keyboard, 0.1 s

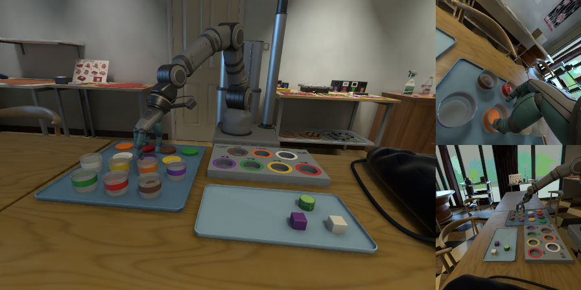R -171 222 504, 0 100 0, -53 0 -85, 26, tips 13 13 104, 13 65 105, 5 37 62. Base. Camera 299, 2 36 93, 100 -4 0

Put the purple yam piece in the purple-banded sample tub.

> d19 r1 s9 q2 x3 thumb 0 1 -1 index 0 -2 0
